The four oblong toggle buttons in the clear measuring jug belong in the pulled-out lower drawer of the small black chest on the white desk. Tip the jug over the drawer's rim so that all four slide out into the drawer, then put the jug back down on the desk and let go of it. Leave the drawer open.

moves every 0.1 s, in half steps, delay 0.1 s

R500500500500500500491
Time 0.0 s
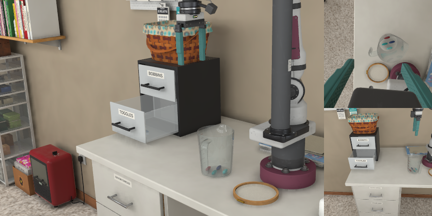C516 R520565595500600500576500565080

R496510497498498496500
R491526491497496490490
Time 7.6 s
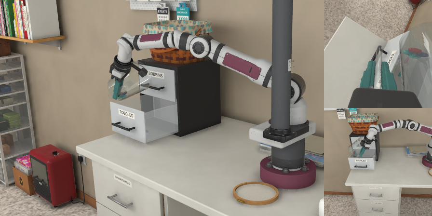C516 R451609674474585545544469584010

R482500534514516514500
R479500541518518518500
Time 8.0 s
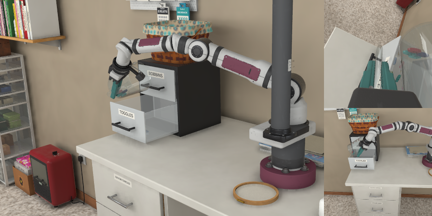C516 R447610681471577556556467576010

R482498536525516523500
R488498530525514523500
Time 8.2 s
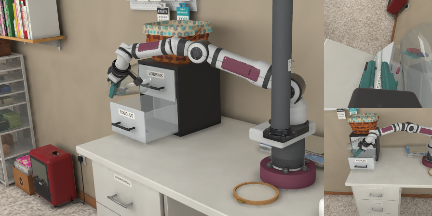C516 R445610685469570564564466569010

R493496521525510521500
R496496513522508517500
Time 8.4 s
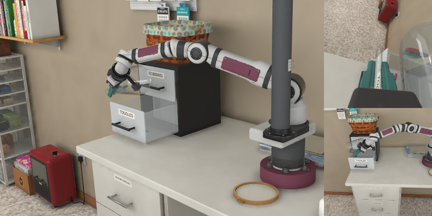C516 R444610688466562571570466563010

R497494506522506515500
R498492502520504516500
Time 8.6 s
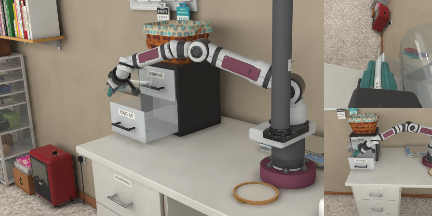C516 R444609689465556575573465559010

R500492500518500514500
R504492498516500512500
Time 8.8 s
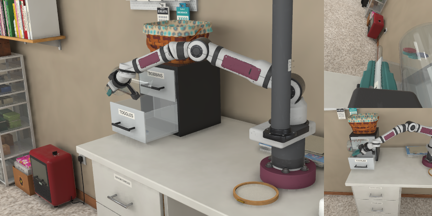C516 R444608689463546580576466555010

R504492498516500512500
R503492496516502512500
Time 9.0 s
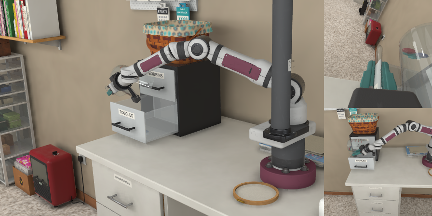C516 R444608689461540583578466553010

R503492496515502510500
R503492496513500510500
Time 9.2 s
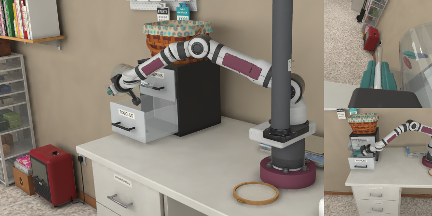C516 R444607689459534585579467551010

R504492498513500510500
R504492498513500510500
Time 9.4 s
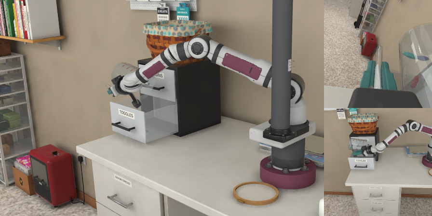C516 R445606688458528586580468550010

R503492496515500510500
R503492496515500510500
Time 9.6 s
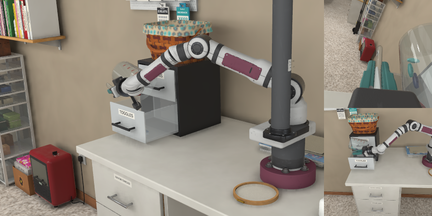C516 R445605688457522587582468548010

R503492496513500510500
R503492496511500511500
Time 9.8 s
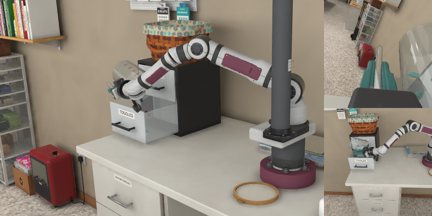C516 R445605687456516589583469546010

R503494496509500507500
R501496496507500505500
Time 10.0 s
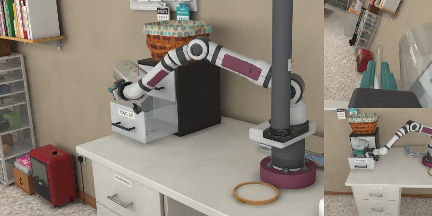C516 R446604687456511589584471546010

hold
hold
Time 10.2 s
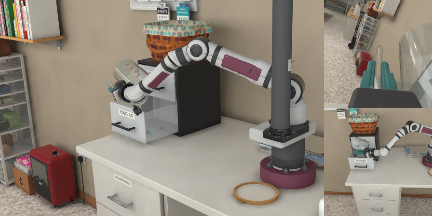C516 R446604687456509589584471545010

hold
hold
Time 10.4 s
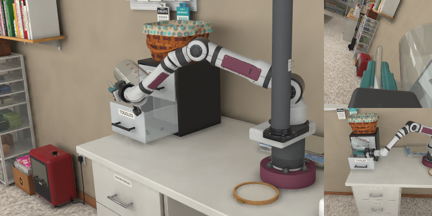C516 R446604686455509589585471545010

hold
hold
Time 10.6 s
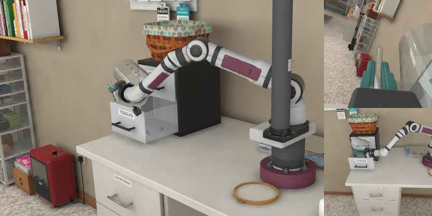C516 R446604686455509589585471545010

R500498500502500500500
R503500496500500498500
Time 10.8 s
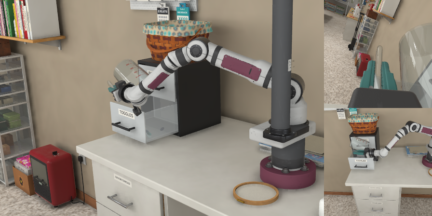C516 R446604686455509589585471545010

R510504485495500493500
R518510468488502487500
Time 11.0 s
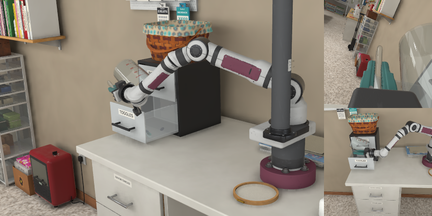C516 R446604686456509589584471545010

R530514450481506480500
R539518439477508475500
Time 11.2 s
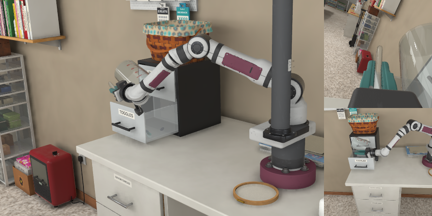C516 R449605682457516589583469546010

R546520430474508473500
R551522423474508471500
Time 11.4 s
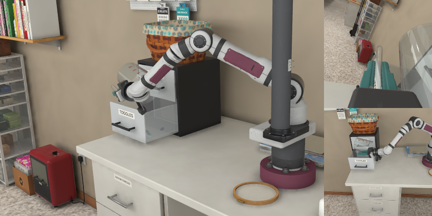C516 R453607675461527588582466547010

R555522421476508471500
R556522418474506469500
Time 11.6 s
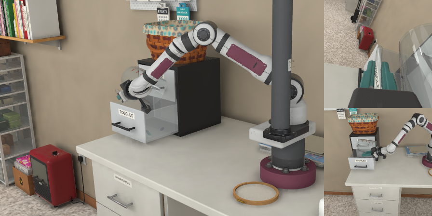C516 R458609667466538586579462548010

R556522416472506471500
R558520416472504471500
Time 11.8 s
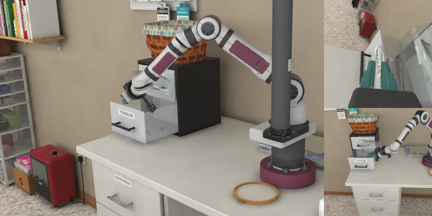C516 R464611658472549583576459550010

R558520416472504471500
R560518416471504473500
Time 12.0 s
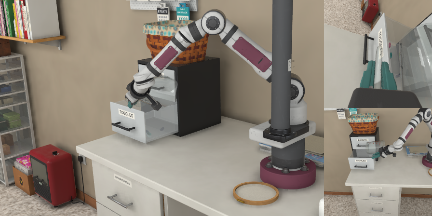C516 R470613650478559578573457553010

R560518414469504476500
R560520416467502476500
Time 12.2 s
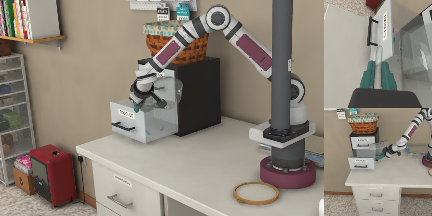C516 R476615641485568572570457556010

R560520418467502476500
R561518420467502476500
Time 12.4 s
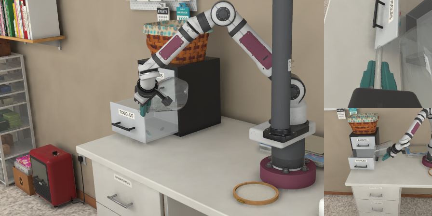C516 R482617633491577563567458561010

R563520422467502476500
R561520424467500478500
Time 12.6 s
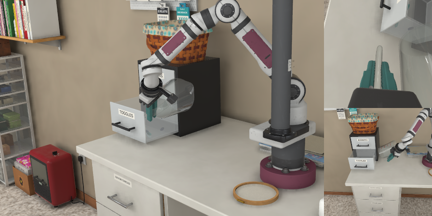C516 R488619624497584554564460565010

R561522426467500478500
R560522428467500476500
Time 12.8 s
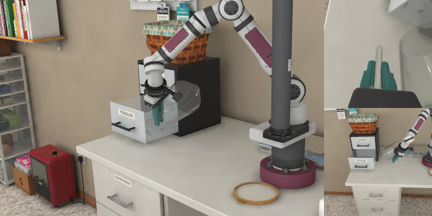C516 R495621617503589545562463570010

R560522430467500476500
R558522432467500476500
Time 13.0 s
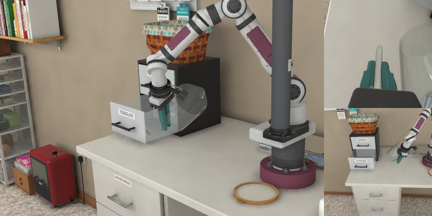C516 R501624609511593534559466574010

R557522437467500476500
R555522439469500476500
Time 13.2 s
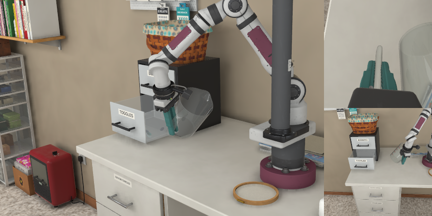C516 R507626603518596523556471577010

R553522439469498476500
R549522442469498476500
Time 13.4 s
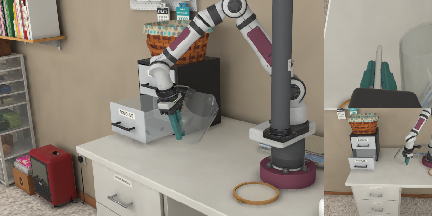C516 R512628596526596513554475581010

R547522442467498478500
R545522444467498478500
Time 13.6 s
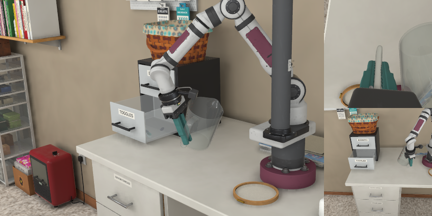C516 R517631590533594503551480584010

R544522446469498478500
R537522453471500481500
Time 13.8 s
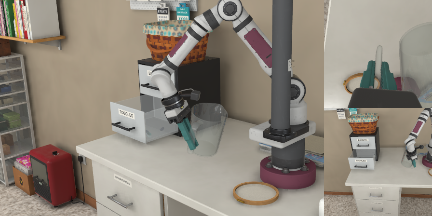C516 R522633585540591492549486586010

R531524460474500483500
R526528467480500486500
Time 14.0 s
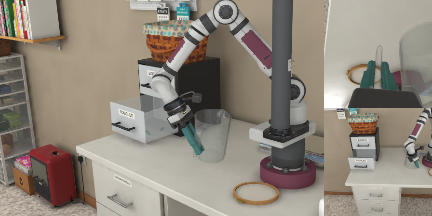C516 R525635580546587483548491587010

R521532475485500490500
R512532484491500493500
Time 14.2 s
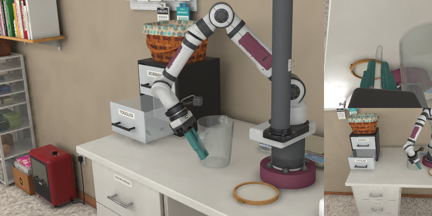C516 R528639577550584478547495588010

R505526493
R502518498
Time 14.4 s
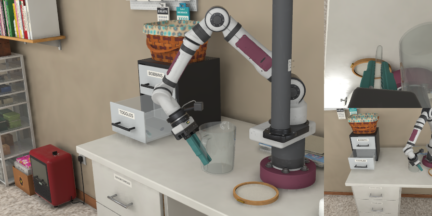C516 R529642575552582475547497588010

hold
R500502502
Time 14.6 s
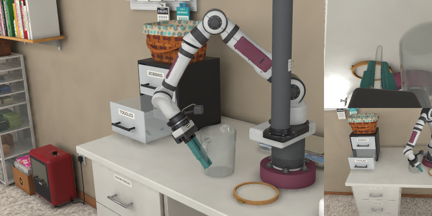C516 R529644575552582475547497588010

hold
hold
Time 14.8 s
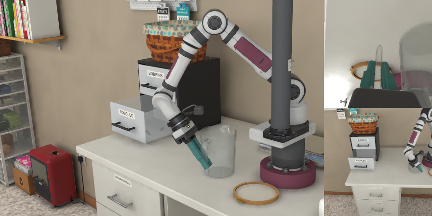C516 R529644575552582475547496588010

R500500500498500500526
hold
hold
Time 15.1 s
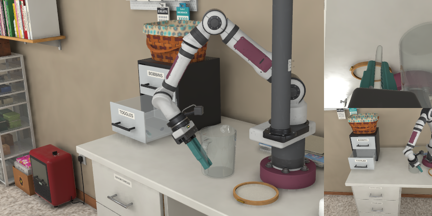C516 R529644575551582475548497588010

hold
hold
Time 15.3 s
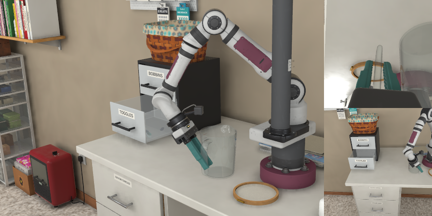C516 R529644575551582475547497588032

hold
R496494500
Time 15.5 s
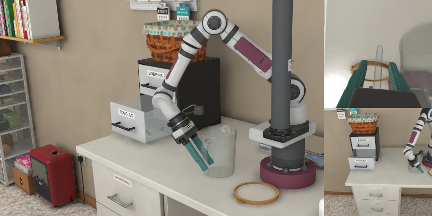C516 R529644575551582475547497588036

R487482506
R477464511
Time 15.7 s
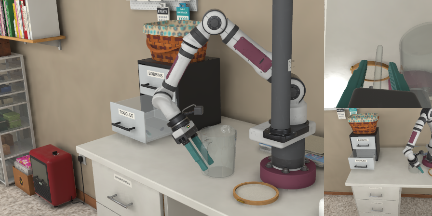C516 R529643576552582475547497588036

R467444514500498500500
R464426517
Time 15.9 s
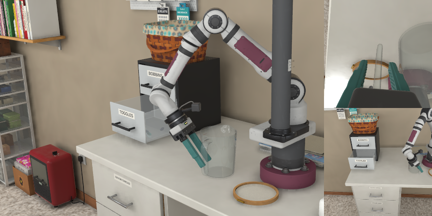C516 R526638577551582475547497588036

R466416516
R471412514
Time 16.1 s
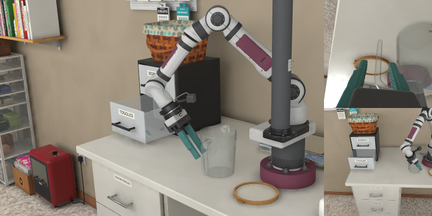C516 R522630579551582475547497588036

R479416511
R487430508
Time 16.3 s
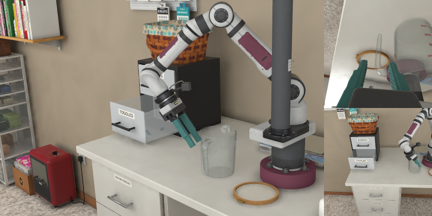C516 R519621580551582475547497588036

R493450505
R496468502
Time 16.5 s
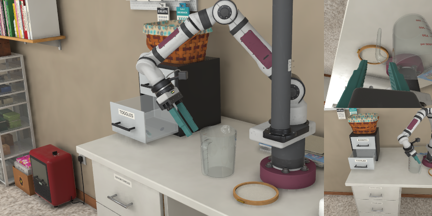C516 R518614581551582475547497588036

R498486500
hold
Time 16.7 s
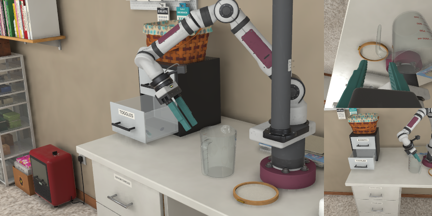C516 R518612581551582475547497588036

R500500500500502500500
hold
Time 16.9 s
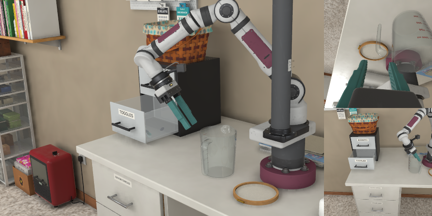C516 R518612581552582475547497588036

R500500500500500500500
hold
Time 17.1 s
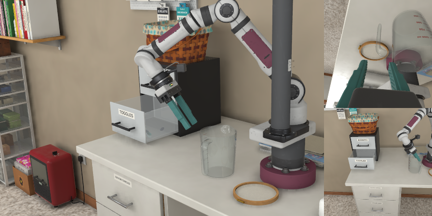C516 R518611581551582475548497588036

hold
hold
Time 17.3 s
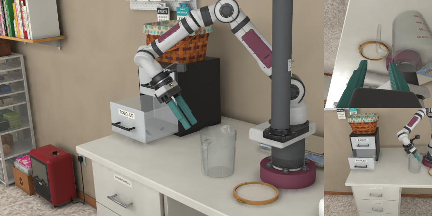C516 R518612581551582475547497588036

hold
hold
